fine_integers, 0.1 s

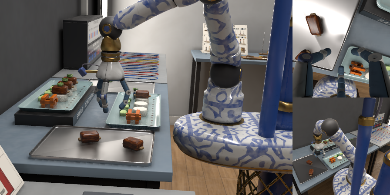R 448 117 91, -1 1 -100, -21 -98 -1, 59, tips 0 -38 147, 33 19 146, -32 19 146. Base. Camera 305 1345 450, 2 -97 -26, -100 -3 5
44811,11667,9144,-31165,3364,180,5940,0,-3797,14657,3275,1876,14641,-3238,1871,14646,0,0,0

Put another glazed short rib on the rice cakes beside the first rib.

46682,17216,9120,-31161,2540,167,5944,0,-3888,14654,3341,1942,14634,-3264,1896,14653,1,25,1
